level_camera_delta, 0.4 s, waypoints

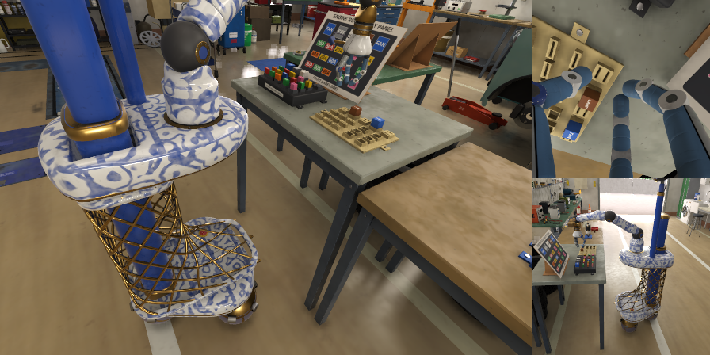R 312 294 924, -1 100 0, 85 1 53, 26, tips 0 -41 147, 9 5 147, -9 5 148. Base. Camera 1254, 4 63 77, 100 -7 0

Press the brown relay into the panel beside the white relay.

R540524437500501498500t500500500i500500500m500500500 B500500500
